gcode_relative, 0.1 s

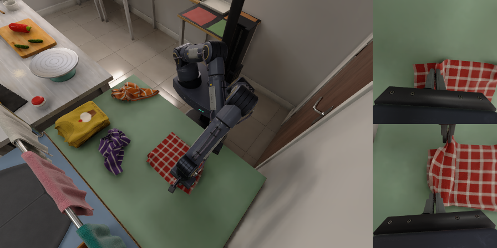R 424 274 869, 44 14 -89, 20 -98 -6, 4. L 601 259 861, 11 -3 -99, 0 -100 3, 3. Base. Camera 773 366 1747, -43 -29 -86, -65 75 7

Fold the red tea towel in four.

T1 G91 G1 X0.2 Y3.4 Z-4.9 A-0.3 B-0.3 C0.3 S1.8
T2 G91 G1 X0.0 Y2.5 Z-4.4 A-0.6 B0.2 C0.0 S6.0
